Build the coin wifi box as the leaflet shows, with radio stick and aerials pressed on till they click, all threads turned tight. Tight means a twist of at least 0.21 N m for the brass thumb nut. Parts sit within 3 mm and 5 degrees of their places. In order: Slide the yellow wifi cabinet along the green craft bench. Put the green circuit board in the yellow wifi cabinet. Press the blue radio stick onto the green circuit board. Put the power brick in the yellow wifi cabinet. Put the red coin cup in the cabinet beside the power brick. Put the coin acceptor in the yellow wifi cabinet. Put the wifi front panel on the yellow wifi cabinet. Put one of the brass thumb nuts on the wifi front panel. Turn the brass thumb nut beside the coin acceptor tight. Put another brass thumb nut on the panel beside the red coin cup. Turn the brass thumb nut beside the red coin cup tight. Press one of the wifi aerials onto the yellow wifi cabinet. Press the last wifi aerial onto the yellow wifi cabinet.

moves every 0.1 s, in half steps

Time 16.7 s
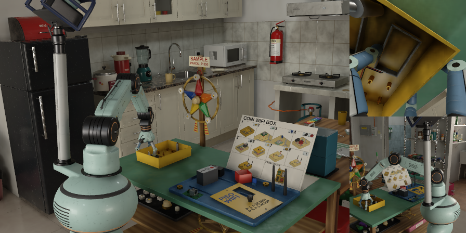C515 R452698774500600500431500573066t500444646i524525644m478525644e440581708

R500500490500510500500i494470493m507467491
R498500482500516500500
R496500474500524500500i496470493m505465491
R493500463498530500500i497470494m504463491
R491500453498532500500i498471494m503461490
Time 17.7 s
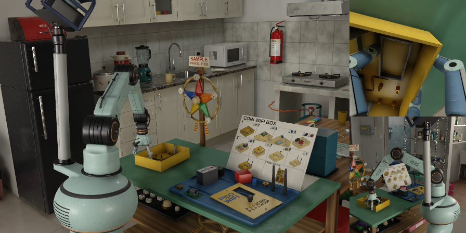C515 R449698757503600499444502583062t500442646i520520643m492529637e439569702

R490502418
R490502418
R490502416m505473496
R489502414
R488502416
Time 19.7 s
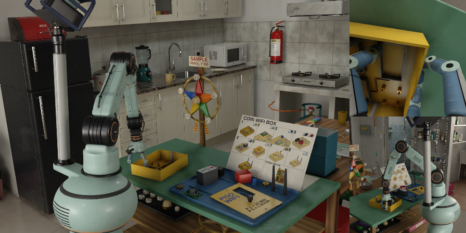C515 R445697726505600496446506584053t500444646i514518642m498526636e438555693

Rt500493500i538515505m452507511
Rt500490500i542517503m447508507
Rt500489500i529512500m449505500
Rt500491500i512504499m461500495
Rt500493500m472496494
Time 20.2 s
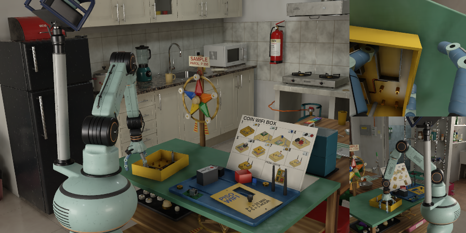C515 R444697726504600498448504585116t500437646i556533647m445544645e439555693

Rt500494500m481493496
Rm487490498
Rm490487499
Rt500501501i497498500m498488502
Rt500515502i484491501m519483505
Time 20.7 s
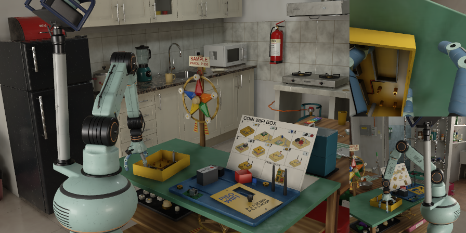C515 R444697726503600498448503585125t500431646i556532647m433541643e439555693

Rt500529500i469482498m537476503
R501508494t500540497i459476491m549469497
R499506496t500535498i473485494m533474497
R498502500t500525500i497498500m507485500
R496492501t500515501i519511506m484495504
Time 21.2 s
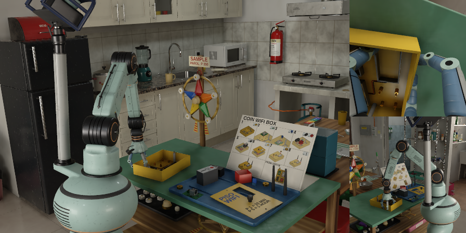C515 R445697725502600497448503586063t500438647i518511642m477527645e439554692

R498476500t500510501i524513506m478499504
R498454500t500506500i521512503m477500502
R501440498t500500499i511506499m490501498
R503444497t500489499i515509499m483504497
R502456500t500489500i513508499m482504497
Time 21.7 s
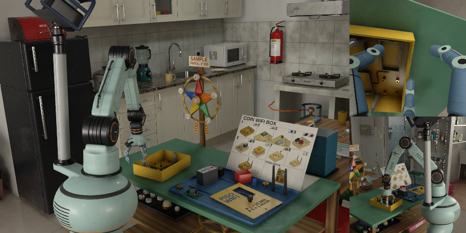C515 R445685725500600500450500587091t500445647i545526647m456531647e438546685

R500476500t500490500m481502498
R500492500m493500499
Rm501499501
Rm504499501
hold
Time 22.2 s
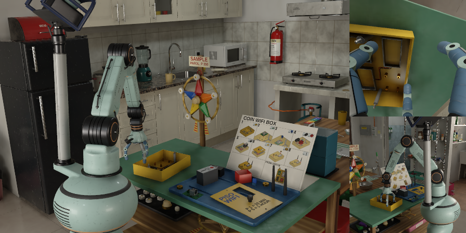C515 R445682725500600500451500587114t500435647i555532647m442533646e438544683

hold
R508480492500506500500t500506500i496497500m505497500
R521462478498512500500t500511500i490494500m511494500
R543462457498520500500m511494500
R562472435497528503500t500507500i490494500m511494500
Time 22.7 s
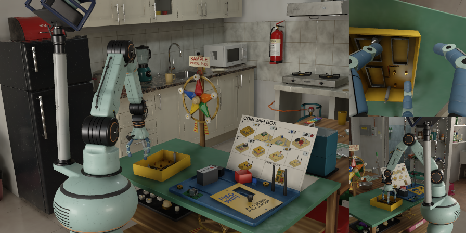C515 R449676720500600499459500591095t500445647i548528647m452528647e440539676

R578482421497536503500t500504500i490494500m511494500
R587492411496540501500t500504500i490494500m511494500
R589498408494544501500t500506500i495497500m504498500
R591500408492546502500t500507500i495497500m504498500
R591500408492546500500t500502499i496498499m504498499
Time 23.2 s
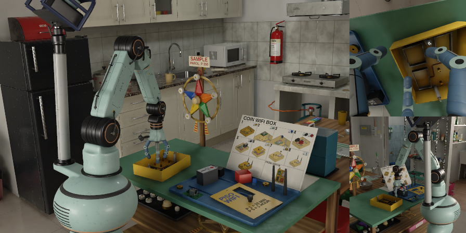C515 R472674696496600497495503600073t500452647i537522647m463522647e451535664

R593500407494548499500t500512498i483490496m518490496
R591500408494548499500t500505500i499499500m501499500
R590502406491548498500t500504501
R593506407491546498500t500500501
R591510408491544498500
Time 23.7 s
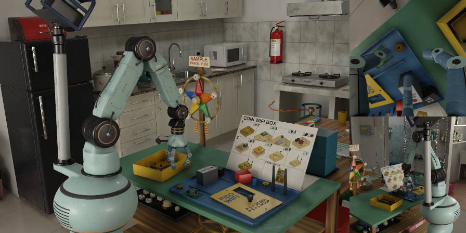C515 R496674672493600493538509592063t500459647i534519647m466519646e464536653

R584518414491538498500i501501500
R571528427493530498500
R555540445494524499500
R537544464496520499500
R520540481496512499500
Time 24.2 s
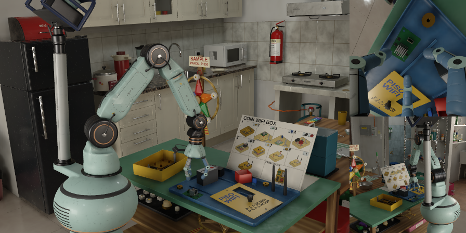C515 R513682654491599491562513577064t500460647i534520647m465520646e478544647

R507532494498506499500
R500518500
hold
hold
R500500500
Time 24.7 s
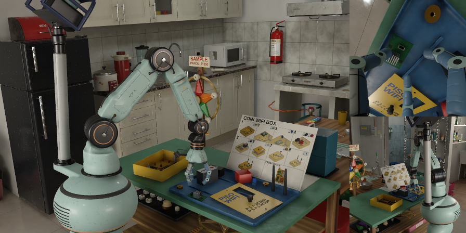C515 R514686653491599490564513575064t500460647i534520647m465520646e481547647

hold
hold
R507498486500498500500
R512496474500496500500
R515496468500496498500
R515496468500496498500
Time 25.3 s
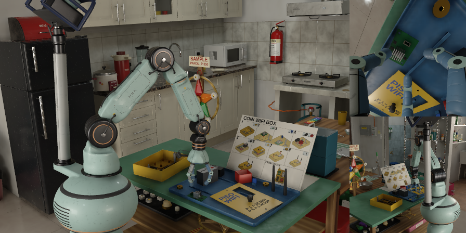C515 R516686649492599490563513577064t500460647i534520647m465520646e482547645

R511500479
R506506490500498500500
hold
hold
R500502500
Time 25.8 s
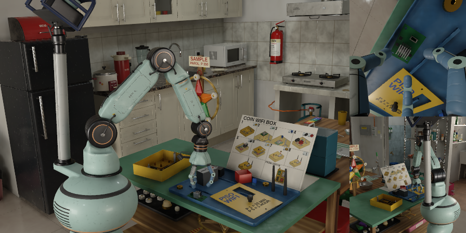C515 R517686646492599490561513578064t500460647i534520647m465520646e483547643

hold
R500500500
hold
Ri492495500m509495500
Ri493496503m508496503
Ri492496503m508496503
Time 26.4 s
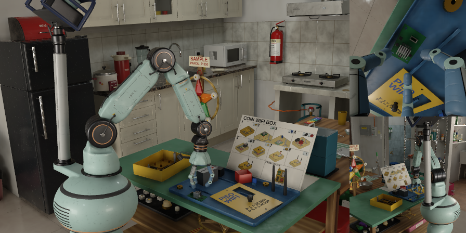C515 R517687646492599490561513578055t500460647i529517648m471517648e483547643

Ri491495502m508495502
Ri488493499m511493499
Ri487492498m512493498
Ri489494498m511494498
Ri493496498
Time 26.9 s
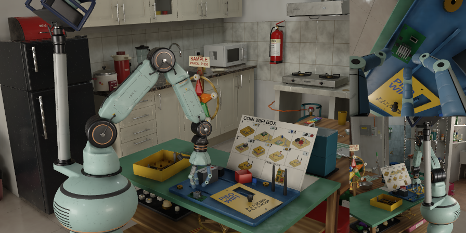C515 R517687646492599490561513578033t500460647i514508648m485508648e483547643

Rm504498499
hold
hold
R500510500
R502520500
R502530500500500502500
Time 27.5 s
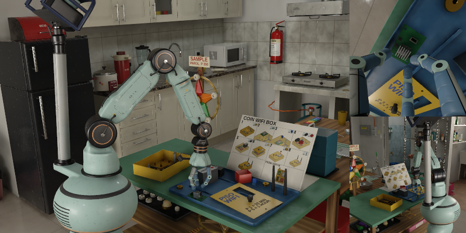C515 R517689646492599490561513578029t500460647i512507647m488507647e484549644

R502534500
R500532500
R500526500
R500520500
R500514500
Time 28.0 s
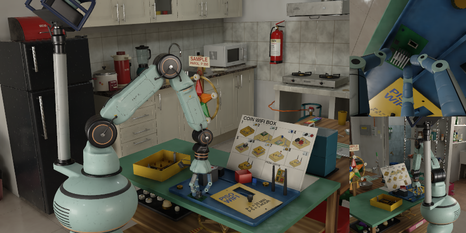C515 R518696646491599490561513578029t500460647i512507647m488507647e489555645

hold
hold
hold
Rt500505500i495497500m505497500
hold
Rt500505500m505497500
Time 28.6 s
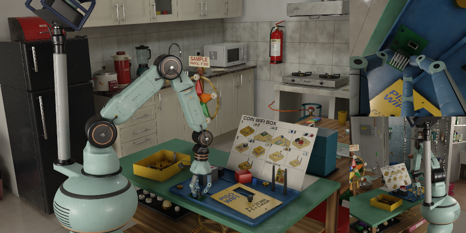C515 R518697646492599490561513578021t500464647i508505647m491505647e490555645

Rt500505500i495497500m505497500
Rt500504499i495497497m505497497
Rt500510497i488493492m512493492
Rt500517494i481489485m519489485
Rt500518493i480488484m520488484
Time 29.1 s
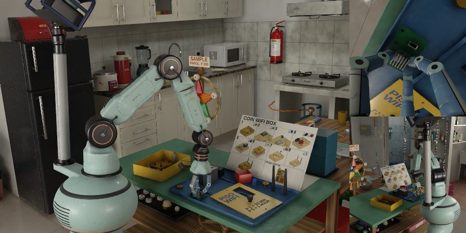C515 R518697646492599490561513578015t500466646i505504646m494504646e490555645

Rt500519494i480488485m521488485
Rt500518494m520488485
hold
hold
R500478500
R499452502502504500500
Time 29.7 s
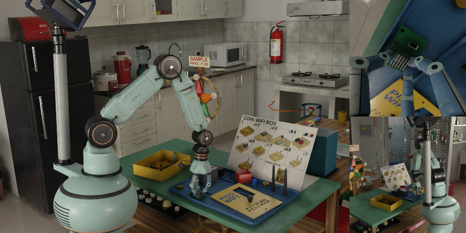C515 R518695646492599490561513578015t500467646i505504646m495504646e489554645

R493432514501514498500
R485422530500524498500
R475426558500532498500
R465438583501538498500
R458458597501542498500
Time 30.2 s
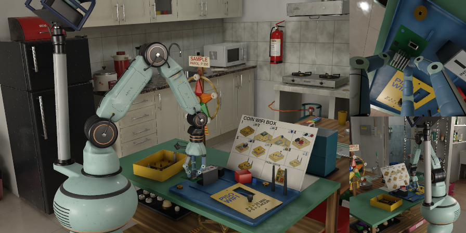C515 R512677657492599492578511561015t500467646i505504646m495504646e474541647

R455470602501544498500
R453480604502546500500
R454488606504548499500
R454494606504550499500
R453498604502550500500
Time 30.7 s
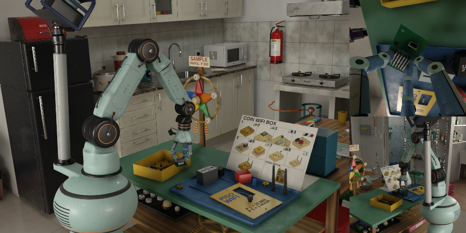C515 R500672685492600497597508522015t500467646i505504646m495504646e464539657

R453500604502550500500
R454500606504550499500
R454502606504548501500
R454502606502548501500
R454502608502548501500
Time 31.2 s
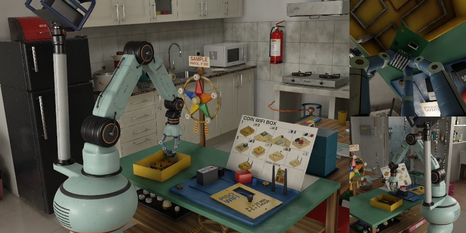C515 R488671714493600502597508477015t500467646i505504646m495504646e458542669

R453504604502544501500
R456510597503538503500
R461516586503532503500
R470524569502526501500
R479528550502520501500
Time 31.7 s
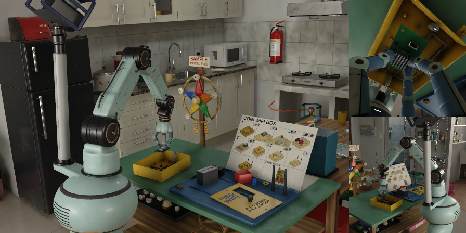C515 R477675738492600505584509446015t500467646i505504646m495504646e454550681

R489528530502514501500
R495524514502510500500
R497514503
R498504500
R500500500
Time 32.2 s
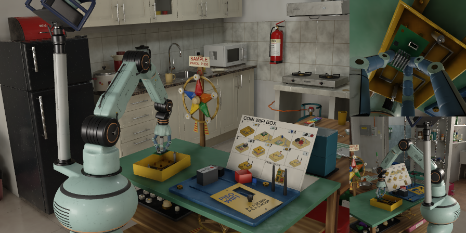C515 R475680742492600507579510440015t500467646i505504646m495504646e454553685

hold
hold
R500510500
R500520500
R500532502502498500500
R500538502
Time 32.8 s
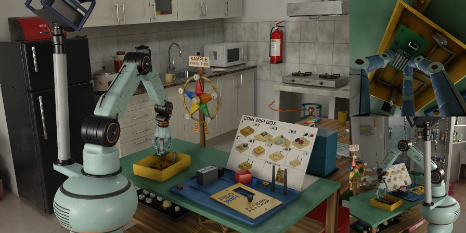C515 R475684742492599507580510440015t500467646i505504646m495504646e455556687

R500536500
R502530500
R502520500
R500514500
hold
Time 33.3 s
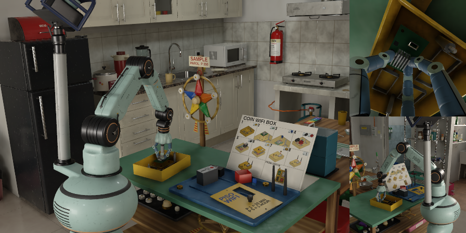C515 R475691742493599507580510441015t500467646i505504646m495504646e457560690

hold
hold
hold
R500500498
R498502499
R500504500
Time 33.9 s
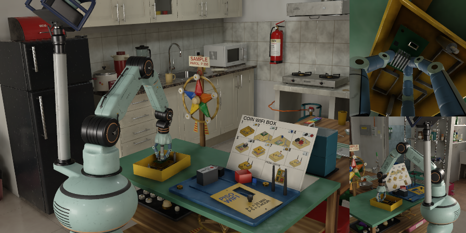C515 R475691742493599507580510441015t500467646i505504646m495504646e457560690

R500506500498500500500
R500508500
R500508500
R500506500
R500506500
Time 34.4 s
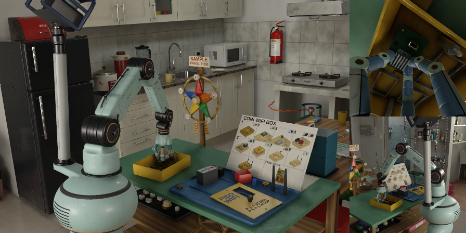C515 R475693742492599507580510440015t500467646i505504646m495504646e457562691

R500506500
R500504500
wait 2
Rt500489500i503501501m497501501
hold
Rt500489500
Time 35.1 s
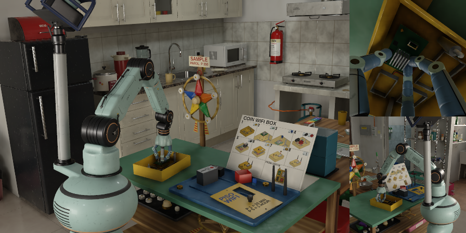C515 R475694742492599507580510440024t500458646i507505647m492505647e458562691

Rt500493500
Rt500501500i501500500
Rt500503500i502500499
Rt500504500m499500499
Ri501500500
hold
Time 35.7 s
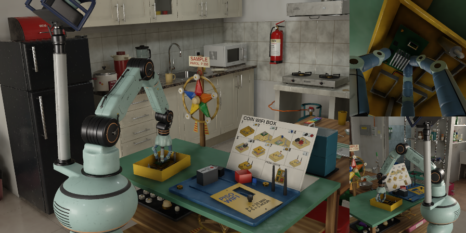C515 R475694742492599507580510441026t500459646i509505646m491505646e458562691

hold
R500492500i499500500
R500484500
R500478500
R500478500
R500482500
